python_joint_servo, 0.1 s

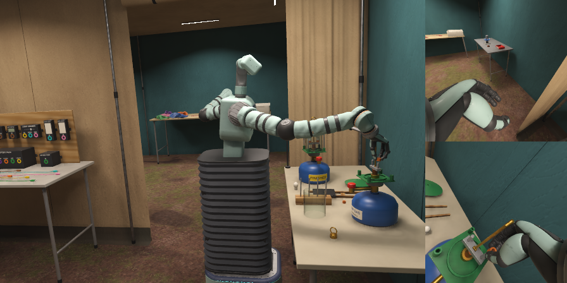R joints 61 58 -24 49 104 -84 -2, 637 -440 281, -3 7 -100, 94 35 0, 7, tips 13 29 104, 18 48 105, 3 50 105. L joints -67 23 93 115 124 -86 74, -2 621 387, 64 -19 -74, -7 -98 19, 30, tips 13 -18 104, 18 -61 105, 3 -60 105. Torso joints 261. Base. Camera 244 -1858 638, -20 96 -18, 98 19 -7
right.servo_j([1.067, 1.004, -0.413, 0.856, 1.810, -1.462, -0.037])
right.gripper.move(0.007)
right.move_thumb(0.013, 0.029, 0.104)
right.move_index(0.018, 0.048, 0.105)
right.move_middle(0.003, 0.050, 0.105)
left.servo_j([-1.164, 0.409, 1.615, 2.010, 2.159, -1.498, 1.289])
left.gripper.move(0.030)
left.move_thumb(0.013, -0.018, 0.104)
left.move_index(0.018, -0.061, 0.105)
left.move_middle(0.003, -0.060, 0.105)
torso.move(0.261)
base.move(0.000, 0.000, 0.000)

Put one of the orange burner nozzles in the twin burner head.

right.servo_j([1.062, 1.000, -0.412, 0.857, 1.804, -1.453, -0.042])
right.gripper.move(0.000)
right.move_thumb(0.013, 0.036, 0.102)
right.move_index(0.018, 0.045, 0.104)
right.move_middle(0.004, 0.045, 0.103)
left.move_index(0.018, -0.060, 0.105)
left.move_middle(0.003, -0.061, 0.105)
